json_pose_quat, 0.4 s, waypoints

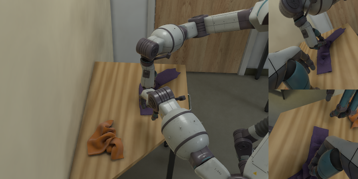R 626 -171 837, -19 -54 -82, 24 78 -57, 0, tips 18 50 153, 28 60 154, 5 61 154. L 636 56 880, 4 -5 -100, -44 90 -6, 55, tips 22 -20 153, 30 -96 155, 6 -96 154. Base. Camera 655 1050 2010, 4 -71 -71, -100 -5 0
{"right": {"position": [0.626, -0.171, 0.837], "rotation": [0.054, -0.145, -0.943, 0.296], "gripper": 0.000, "thumb": [0.018, 0.050, 0.153], "index": [0.028, 0.060, 0.154], "middle": [0.005, 0.061, 0.154]}, "left": {"position": [0.636, 0.056, 0.880], "rotation": [0.012, -0.225, 0.974, -0.029], "gripper": 0.055, "thumb": [0.022, -0.020, 0.153], "index": [0.030, -0.096, 0.155], "middle": [0.006, -0.096, 0.154]}, "base": [0.000, 0.000, 0.000]}

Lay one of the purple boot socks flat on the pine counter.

{"right": {"position": [0.627, -0.169, 0.836], "rotation": [0.052, -0.146, -0.943, 0.295], "thumb": [0.025, 0.079, 0.141], "index": [0.028, 0.042, 0.146], "middle": [0.007, 0.052, 0.150]}, "left": {"position": [0.636, 0.056, 0.881], "rotation": [0.012, -0.225, 0.974, -0.030], "gripper": 0.056, "thumb": [0.022, -0.019, 0.153]}}
